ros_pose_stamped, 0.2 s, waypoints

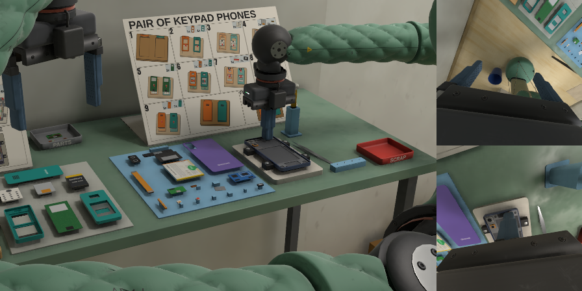R 653 -312 37, -1 0 -100, -39 -92 1, 0. L 550 327 302, 0 0 -100, 0 -100 0, 110. Camera -111 798 604, 58 -71 -41, -77 -64 3
right_pose: {position: {x: 0.6530, y: -0.3119, z: 0.0366}, orientation: {x: 0.980, y: -0.197, z: -0.004, w: 0.003}}
right_gripper: {position: 0.0000}
left_pose: {position: {x: 0.5499, y: 0.3275, z: 0.3022}, orientation: {x: -1.000, y: 0.000, z: 0.001, w: 0.000}}
left_gripper: {position: 0.1100}

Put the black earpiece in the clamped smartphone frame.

right_pose: {position: {x: 0.6472, y: -0.3026, z: 0.0511}, orientation: {x: 0.980, y: -0.197, z: 0.000, w: 0.001}}
right_gripper: {position: 0.0210}
left_pose: {position: {x: 0.5498, y: 0.3274, z: 0.3023}, orientation: {x: -1.000, y: 0.000, z: 0.000, w: 0.001}}
